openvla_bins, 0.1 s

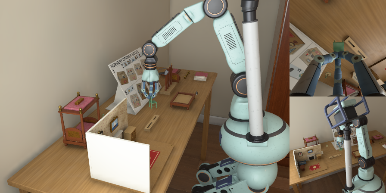R 31 -4 1389, 2 91 40, -12 40 -91, 0, tips 0 -6 146, 6 4 146, -9 6 146. Base. Camera 666, -2 -92 -40

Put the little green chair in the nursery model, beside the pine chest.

126 124 113 128 153 138 0 128 128 128 128 128 128 128 128 128 128 128 128
